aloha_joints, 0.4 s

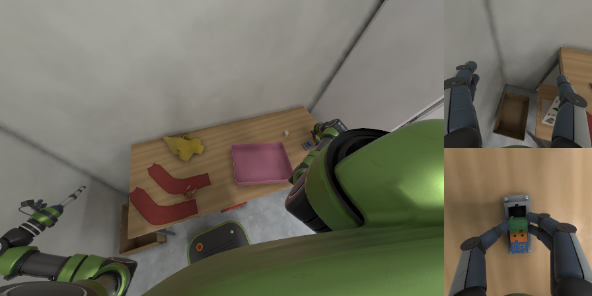R joints 63 30 66 27 -63 109, 393 -803 52, -5 -32 -94, -100 7 3, 25, tips 0 -21 145, 12 21 146, -12 21 146. L joints 58 12 98 69 -104 35, 518 548 172, 86 8 -51, 8 -100 -2, 126, tips 0 75 145, 12 -74 147, -12 -74 147. Torso joints 608. Base. Camera 97 -26 821, 51 -21 -84, -37 -93 0
[1.007, 0.207, 1.702, 1.206, -1.812, 0.614, 1.00, 0.000, 0.075, 0.145, 0.012, -0.074, 0.147, -0.012, -0.074, 0.147, 1.107, 0.524, 1.159, 0.472, -1.107, 1.895, 0.20, 0.000, -0.021, 0.145, 0.012, 0.021, 0.146, -0.012, 0.021, 0.146, 0.608, 0.000, 0.000, 0.000]

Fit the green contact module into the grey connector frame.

[1.006, 0.207, 1.703, 1.205, -1.812, 0.615, 1.00, 0.000, 0.075, 0.145, 0.012, -0.074, 0.147, -0.012, -0.074, 0.147, 1.106, 0.526, 1.133, 0.477, -1.085, 1.883, 0.08, 0.000, -0.011, 0.141, 0.012, 0.011, 0.143, -0.012, 0.010, 0.143, 0.608, 0.000, 0.000, 0.000]
